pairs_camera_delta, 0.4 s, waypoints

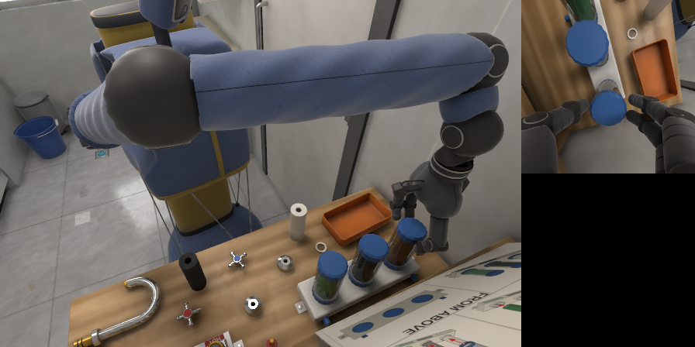R 329 121 615, 4 70 71, -4 -71 70, 65, tips 0 -44 176, 15 43 178, -15 43 178. Base. Camera 1530, -4 -70 -71

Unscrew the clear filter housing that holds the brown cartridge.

position x=+0 y=+0 z=+0 rotation rx=+1.9 ry=+31.2 rz=+32.0 grip=+1 thumb thumb_x=+0 thumb_y=+0 thumb_z=+0 index index_x=+0 index_y=+1 index_z=+0 middle middle_x=+0 middle_y=+0 middle_z=+0
